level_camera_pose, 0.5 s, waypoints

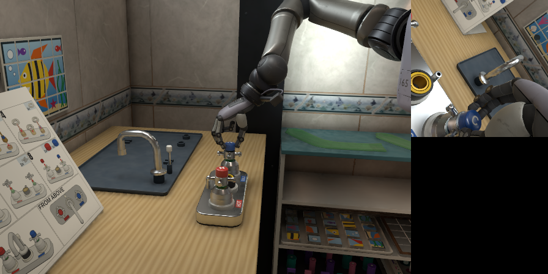R 62 286 885, 1 100 0, -100 1 -1, 20, tips 13 23 104, 20 55 105, 5 56 105, -8 34 53. Base. Camera 396, 0 29 96, 100 -1 0
R516571471501600500400501499020t500500500i500500500m500500500r500500500 B500500500

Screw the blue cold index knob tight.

R516571470500600500473500596003t503516495i499491497m500492497r500500496
